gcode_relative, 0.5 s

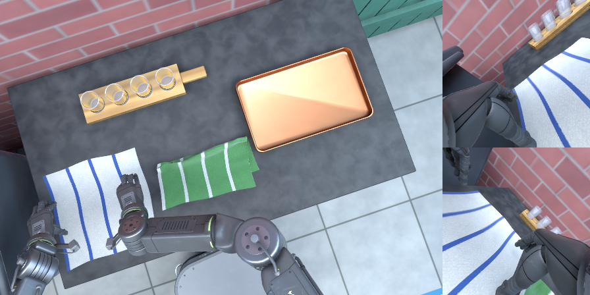R 555 84 61, 1 0 -100, 100 3 1, 77, tips 13 -6 104, 17 82 106, 3 85 105, -11 85 102, -23 84 88. L 582 292 61, 1 -1 -100, -100 -3 -1, 76, tips 12 6 105, 18 -81 107, 3 -85 106, -11 -85 102, -23 -84 88. Base. Camera 494 -160 1125, 8 -3 -100, -41 -91 0

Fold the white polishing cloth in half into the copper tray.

T1 G91 G1 X-1.3 Y-10.7 Z-30.1 A0.0 B0.0 C0.0 S77.2
T2 G91 G1 X1.2 Y-10.6 Z-31.1 A0.4 B-0.2 C-0.5 S76.3
